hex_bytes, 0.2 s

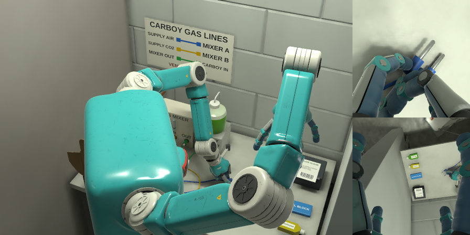R 248 718 788, 0 100 0, -17 0 99, 126, tips 0 -73 123, 72 0 123, 0 72 123, -72 0 123. L 195 1399 1313, 46 89 4, 88 -46 10, 0, tips 0 -23 79, 7 0 120, 0 6 96, -15 0 123. Base. Camera 1426, -1 63 78, 100 2 0

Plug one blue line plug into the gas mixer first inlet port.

8008008008008008000008008008008008008008008008008008008008017FD7FB7FF8097F2FFF800800800800800800800800800800800800800800800
